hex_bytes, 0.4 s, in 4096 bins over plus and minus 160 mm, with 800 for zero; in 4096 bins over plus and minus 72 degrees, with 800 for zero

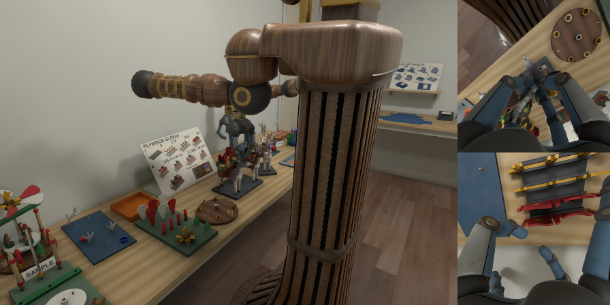R -4 588 1817, 0 100 0, -99 0 -13, 40, tips 0 -30 163, 146 0 158, 0 29 163, -144 0 159. L 60 481 1237, 8 99 -10, -50 -5 -86, 8, tips 0 16 177, 14 0 179, 0 -12 177, -13 0 179. Base. Camera 711, -1 35 93, 100 2 0

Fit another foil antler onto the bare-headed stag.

800800800800800800CC38008008008008008008008008008008008008028058027FF8055EEF7980082080A88282C84F7F57B183479980D83F800800800
